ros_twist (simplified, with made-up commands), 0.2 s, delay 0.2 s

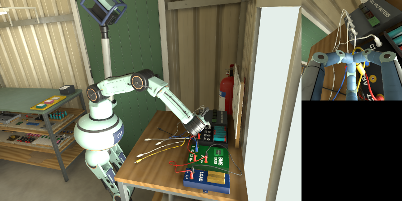R 595 55 107, -4 91 -41, 46 -35 -81, 0, tips 0 -4 134, 9 6 133, -7 3 135. Base. Camera 714 -1019 711, -33 86 -39, 94 32 -9

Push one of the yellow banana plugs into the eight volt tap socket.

twist: {linear: {x: 0.000, y: 0.002, z: 0.001}, angular: {x: 0.00, y: -0.02, z: 0.01}}
gripper: {position: 0.000}
thumb: {thumb_x: 0.000, thumb_y: 0.000, thumb_z: 0.000}
index: {index_x: 0.000, index_y: 0.000, index_z: 0.000}
middle: {middle_x: 0.000, middle_y: 0.000, middle_z: 0.000}
cmd_vel: {linear: {x: 0.000, y: 0.000}, angular: {z: 0.00}}
